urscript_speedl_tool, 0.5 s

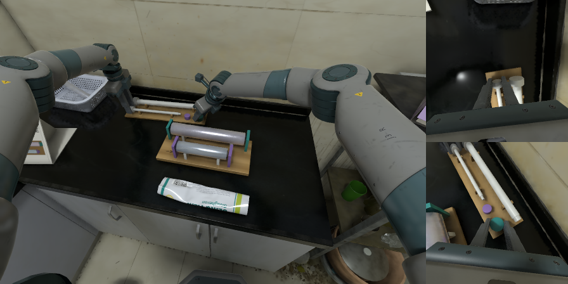R -61 573 657, -36 85 37, 71 -1 71, 39. L -383 568 704, 1 100 7, 14 -7 99, 26. Base. Head 6 49. Camera 1365, 0 75 66, 100 0 0

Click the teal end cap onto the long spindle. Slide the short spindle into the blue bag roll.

speedl(in_tool([0.032, -0.017, -0.107, 0.06, 0.02, 0.13]), a=5) # right
rq_move(254) # right
speedl(in_tool([0.000, 0.002, -0.036, 0.00, 0.00, 0.00]), a=5) # left
rq_move(255) # left
set_base([0.000, 0.000, 0.000])
set_head([0.00, 0.00])
